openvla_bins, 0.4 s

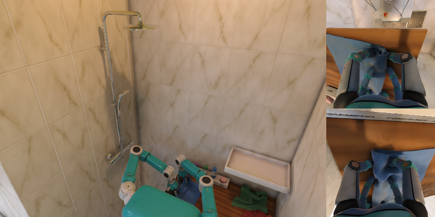R 178 595 1672, 19 90 39, 27 33 -90, 47, tips 0 -28 123, 31 0 123, 0 32 124, -30 0 123. L 94 657 1564, 24 90 37, -94 32 -16, 43, tips 0 26 123, 28 0 123, 0 -30 124, -27 0 123. Base. Camera 1357, 0 -87 -49

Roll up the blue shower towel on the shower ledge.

127 127 128 128 128 128 62 128 134 128 124 128 128 128 124 128 132 128 128 127 127 129 128 128 128 54 128 123 128 124 128 128 128 132 128 132 128 128 128 128 128
